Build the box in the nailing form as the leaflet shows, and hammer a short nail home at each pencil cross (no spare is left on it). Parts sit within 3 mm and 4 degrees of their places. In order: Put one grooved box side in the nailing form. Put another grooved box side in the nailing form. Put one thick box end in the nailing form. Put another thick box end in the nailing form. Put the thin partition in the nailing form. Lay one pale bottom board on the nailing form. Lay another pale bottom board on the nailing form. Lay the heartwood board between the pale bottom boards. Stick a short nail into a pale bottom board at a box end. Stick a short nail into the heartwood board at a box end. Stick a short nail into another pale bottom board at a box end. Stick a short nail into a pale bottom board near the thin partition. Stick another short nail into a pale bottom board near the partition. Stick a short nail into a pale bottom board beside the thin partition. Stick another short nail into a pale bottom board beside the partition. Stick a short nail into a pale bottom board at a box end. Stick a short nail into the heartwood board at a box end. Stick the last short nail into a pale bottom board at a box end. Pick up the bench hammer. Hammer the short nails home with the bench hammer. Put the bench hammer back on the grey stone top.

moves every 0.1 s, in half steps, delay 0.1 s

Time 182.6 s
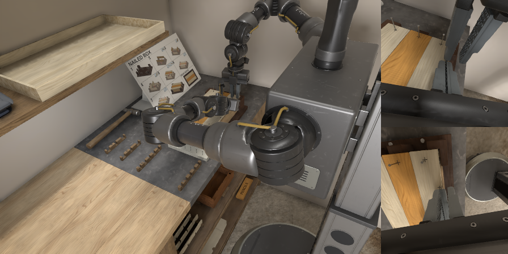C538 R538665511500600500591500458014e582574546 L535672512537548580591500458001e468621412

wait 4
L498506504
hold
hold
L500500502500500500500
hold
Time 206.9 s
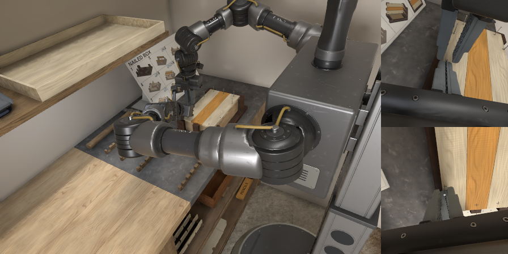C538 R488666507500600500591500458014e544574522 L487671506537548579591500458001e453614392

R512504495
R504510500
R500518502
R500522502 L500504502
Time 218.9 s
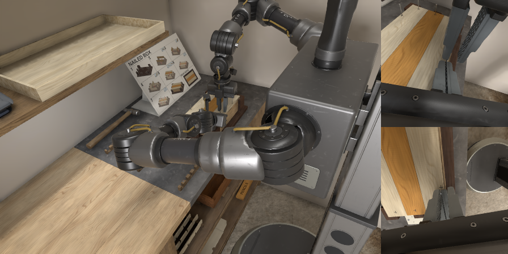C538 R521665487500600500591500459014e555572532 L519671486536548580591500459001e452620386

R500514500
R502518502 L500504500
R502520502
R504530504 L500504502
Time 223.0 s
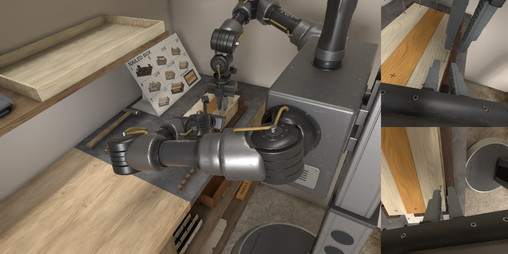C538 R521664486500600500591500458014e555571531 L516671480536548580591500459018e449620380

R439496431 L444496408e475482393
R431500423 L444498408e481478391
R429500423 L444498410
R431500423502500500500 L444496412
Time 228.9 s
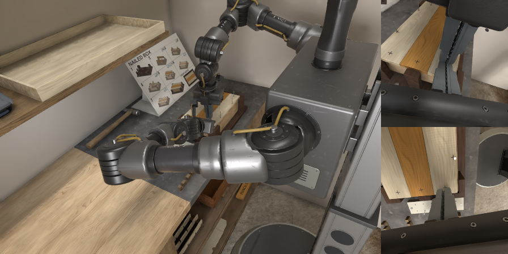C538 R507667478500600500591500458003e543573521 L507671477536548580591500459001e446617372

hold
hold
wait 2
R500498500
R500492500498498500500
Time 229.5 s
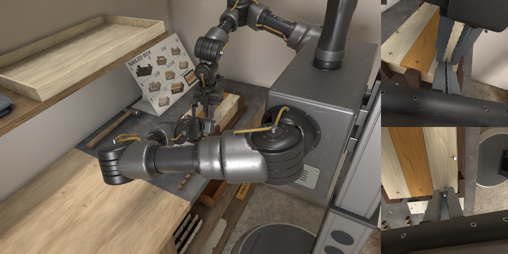C538 R507667478500600500591500458014e542574521 L507670477536548580591500459001e446617372

R506490496 L500502498
R514494491 L500506498
R516500491 L502506498
R510504496
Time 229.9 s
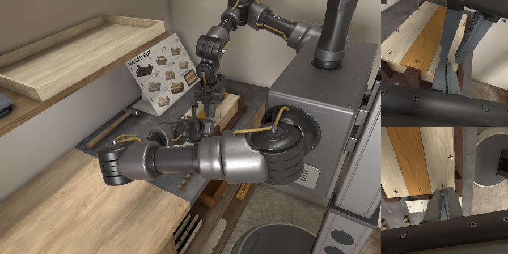C538 R509665477500600499591500459014e543573522 L506671477536548580591500459001e446618372

R504510498 L500502500
R502514500 L500502500498502500500
R502518502 L500502500
R504522502 L500502502500500500500
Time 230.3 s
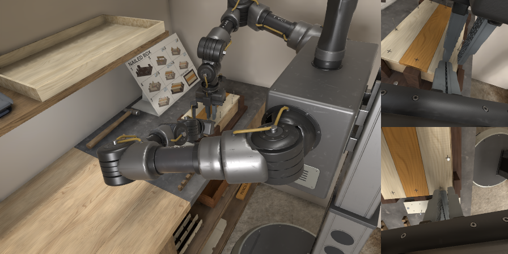C538 R509667477500600499591500458014e543574522 L507672476537549579591500458001e446618372

R504532504 L498502502
R504540504
R504544504 L496500504
R504542504
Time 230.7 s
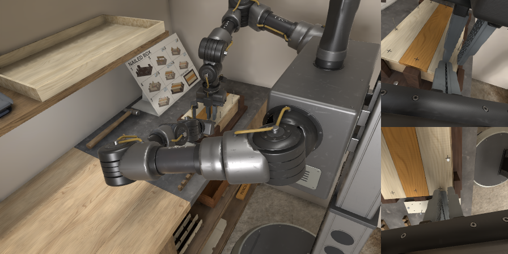C538 R509667476498600500591502458014e543575522 L507672476536548580591500459001e447618372

L496500504
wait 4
L494500506
L492500508
hold
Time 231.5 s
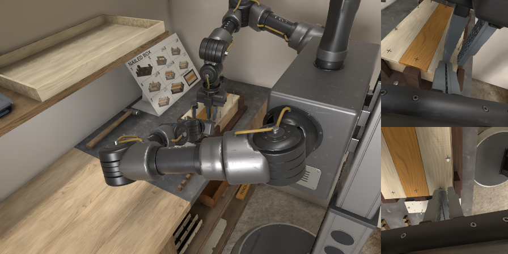C538 R509668476497600500591503458014e543575523 L507672476536549579591500458001e447618372

hold
hold
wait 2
R506538504
R504528504 L494500506
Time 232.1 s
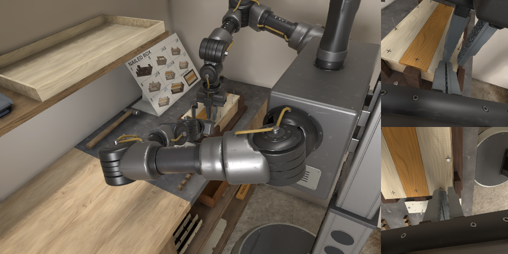C538 R509668477497600500591503458014e543575523 L506672477537549579591500458001e447618372

R504518502e494504494 L494500504
R502508500 L496500504
R502498500
R500492498
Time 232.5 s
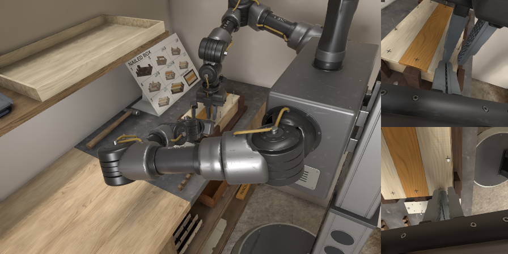C538 R509667477499600500591501458014e543574522 L507672477537548579591500458001e446618372

R500486498
hold
hold
R500500502
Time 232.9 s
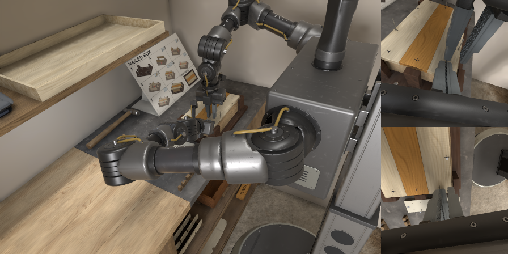C538 R509665476500600500591500458014e543573521 L506672477537548579591500458001e446618372

hold
hold
L500500500500500500500
hold
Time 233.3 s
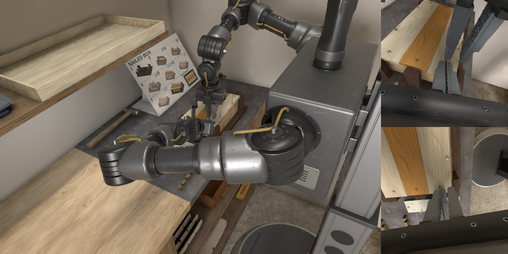C538 R509665476500600499591500458014e544572522 L506672477537548579591500458001e446618372

hold
hold
L500502502500500500517
R500500500
R500498500
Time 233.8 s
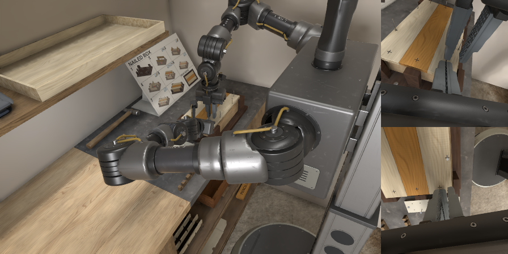C538 R509665476500600499591500458014e543572522 L506672477537548579591500458001e446618372

R500496500
R500496500 L498500498
R500496500 L496498496500498500500
L489494484
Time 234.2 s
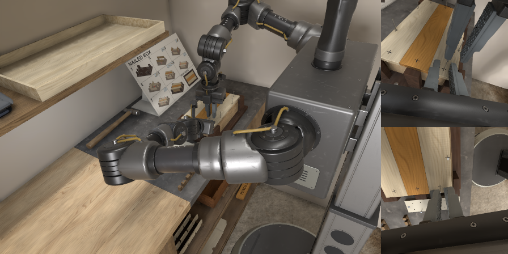C538 R509665477500600499591500458014e544572521 L506672477537548579591500457018e446618372

R498496500 L481492469
R492492494 L457490444
R481486487 L437492425
R455490474 L418494412e485472387
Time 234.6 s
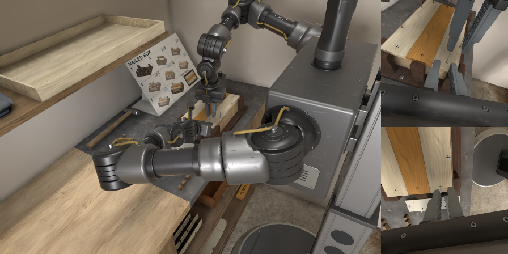C538 R509664477500600499591500458014e544571521 L503670472537548579591499458018e445617365

R428494461498500502500 L416496410
R410500452496500502500 L412496412
R408500452 L418496416
R410506454498500502500 L431496429
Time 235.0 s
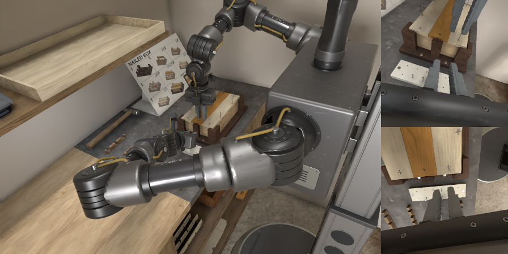C538 R497662470500600498591500458014e537572513 L487669454537548580591500458018e443612343

R418514456498500502500 L450496446
R441542469e462530448 L473500471
R465568484498500502500 L490500490
R488586497
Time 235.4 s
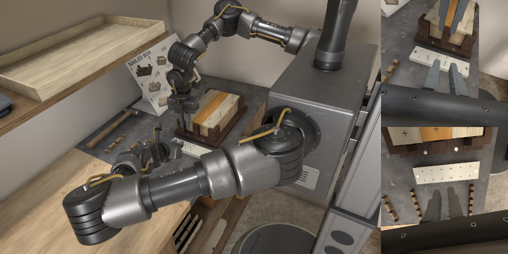C538 R482665461499600497591499458014e527576500 L476669443537548580591500458018e445609330

R498588500 L500500502
R500578500
R500564500
R500542498
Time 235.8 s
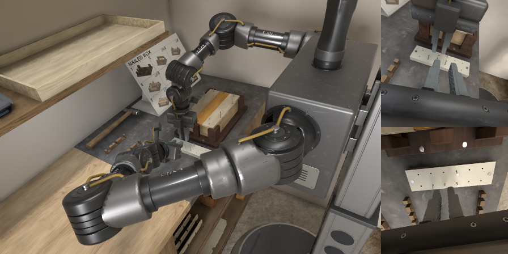C538 R480682461499600496591499458014e524587498 L476669443537548579591500458018e445609330

R502526500
R502512500
hold
R500500500
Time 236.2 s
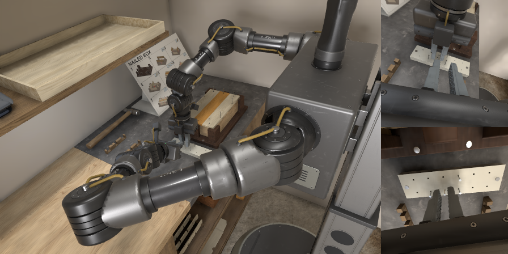C538 R480688461499600496591500458014e524592498 L476669443537548579591500458018e445609330

R500500500
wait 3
L504500498
hold
L504500498
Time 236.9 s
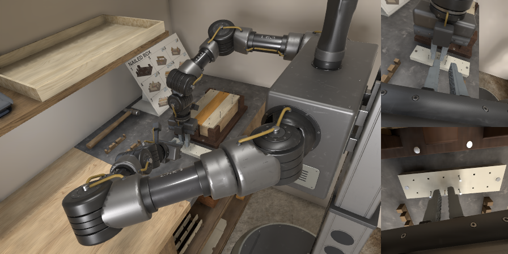C538 R480688461498600496591500458014e524592498 L476669443537548579591500458018e445609330

hold
hold
R500500500500500500486
hold
hold
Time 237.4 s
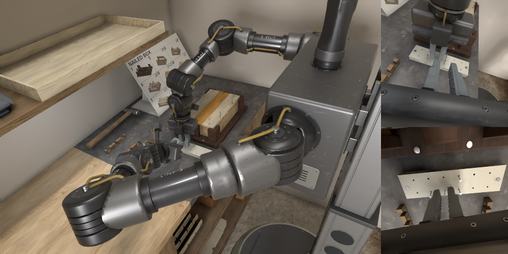C538 R480688461498600496591500458014e524592498 L476669443537548579591500458018e445609330

hold
hold
hold
R500490500 L502500506500500502500
R500476500 L504500510
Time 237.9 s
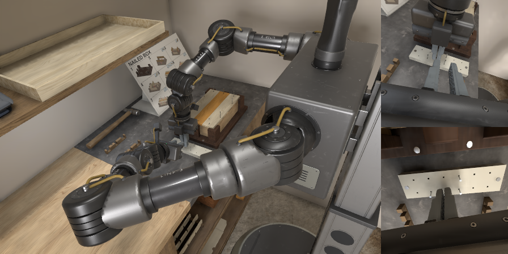C538 R480688461498600496591500458003e524592498 L476669443537548579591500458018e445609330

R500446502502500500500
R502422502e508438498 L504500504
R502402502504502498500 L502500502e498494506
R508400508504502498500 L506500508
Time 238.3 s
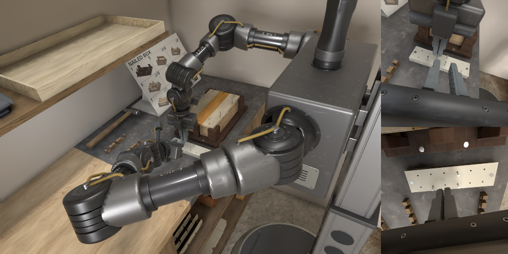C538 R480679461498600497591500458003e525585498 L477669444536549579591500458018e445609331

R524424535504500498500 L518500535
R543456564 L533504569
R556484586 L546506600
R560496591 L551506614
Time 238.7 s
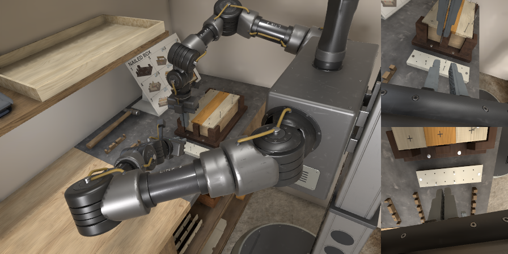C538 R484664466499600500591501458003e529574503 L480669450537548580591500458018e444610338

R558504584 L555506616e504518628
R547510568 L551504608e509512620
R530516539 L540504582e512510594
R511516518 L527502557e511506562
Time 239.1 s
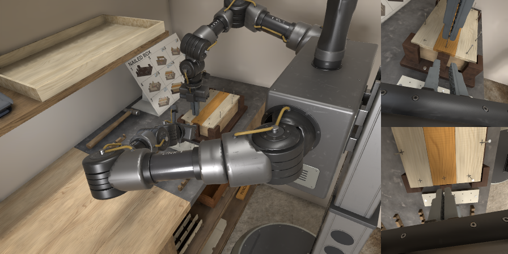C538 R494664483499600499591500458003e540573518 L490670472537549579591500458018e444613361

R500512502 L518502537
L513500529
L511500524
L509500520
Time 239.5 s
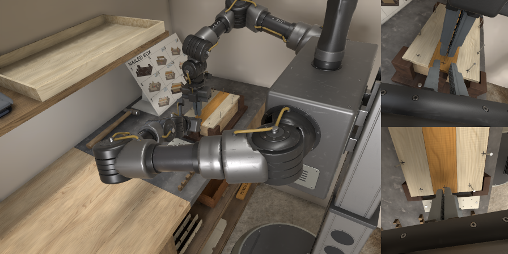C538 R496667485500600499591500458003e541575520 L494671481536549579591500458018e446615371

R502500500 L506502510
L502500504
hold
hold
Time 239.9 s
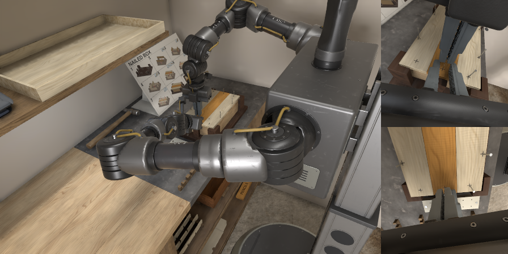C538 R496667485499600499591500458003e541575520 L495671484536549579591500458018e446615374

hold
L500500502500500500482
hold
hold
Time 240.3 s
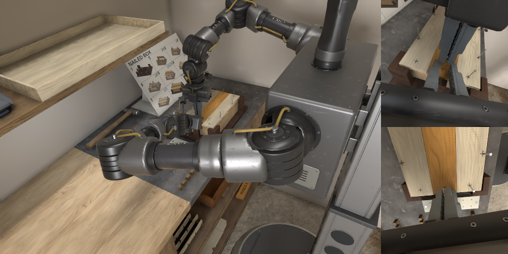C538 R496667485499600499591500458003e541575520 L495671484536549579591500458018e446615374

L500498500
hold
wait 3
R500500500500500500511
hold
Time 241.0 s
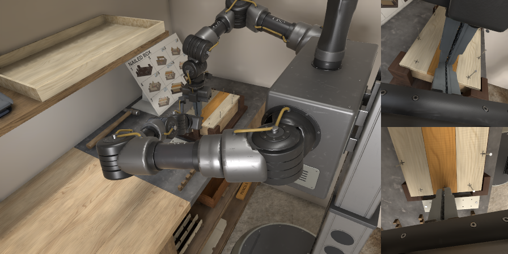C538 R496667485499600499591500458003e541575520 L495671484536549579591500458001e446615374

hold
hold
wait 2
R500496500
R500490500502500498500
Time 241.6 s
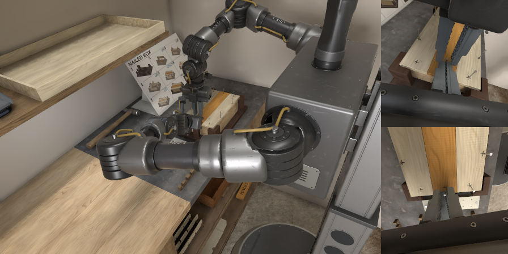C538 R496667485499600499591500458014e541575520 L495671484536549579591500458001e446615374

R506490498 L500502500502500498500
R514494491 L500506498
R516500491 L498508498
R508504494
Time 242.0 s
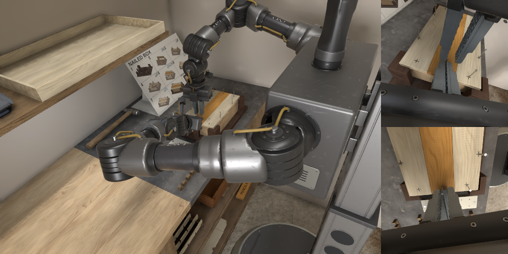C538 R497666484500600500591500458014e541574519 L495671484537548580591500458001e446616374

R502510500
R502516500
R502520502e498506500 L500502500
R504526502 L500502502
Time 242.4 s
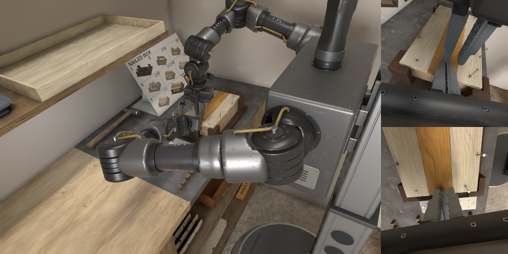C538 R498667484500600500591500458014e541574520 L495672484537548580591500458001e446616374

R504534504 L498502502
R506544504 L498502504
R506548506
hold
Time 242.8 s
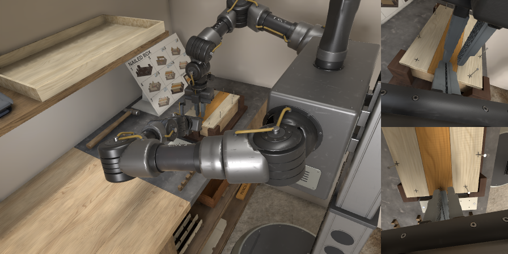C538 R498668483498600501591502458014e541574520 L495672484536548580591500459001e447617374

hold
L496502504
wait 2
R504542506
R504532504 L498502502
R502522504
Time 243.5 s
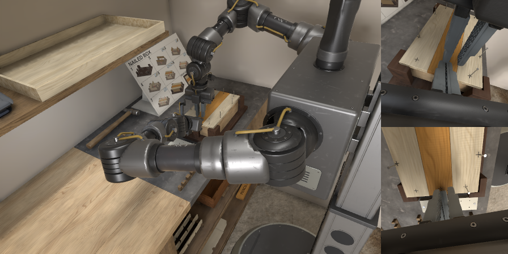C538 R498668483497600501591503458014e542575520 L495672484536548580591500458001e447617374

R502510502 L500502502
R500500500 L500502500
R500492500 L500502500
R500488500
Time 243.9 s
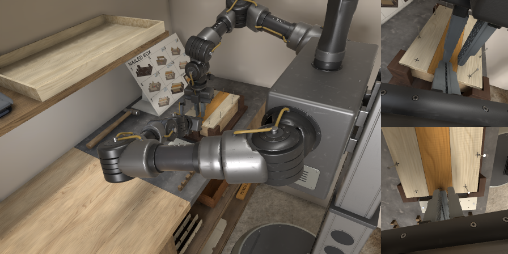C538 R498667483500600500591500458014e541574520 L495672484537547580591500458001e446617374

R500488500
hold
hold
hold
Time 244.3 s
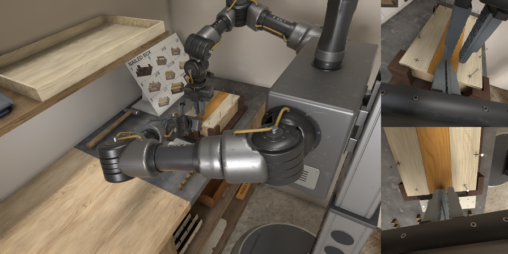C538 R498665483500600500591500458014e541573519 L495672484537547580591500458001e446617374

L500502500500500500517
R500500500
R500498500
hold
hold
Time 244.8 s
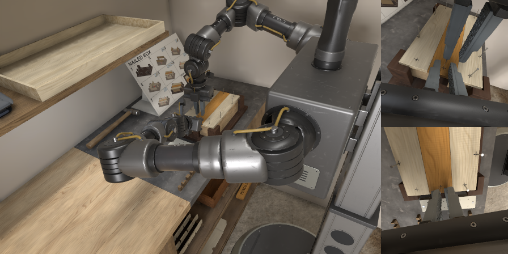C538 R498665483500600500591500458014e541573519 L495672484537547580591500458018e446617374

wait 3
R500498500
R500496500
L500498498
R502496500 L495494488
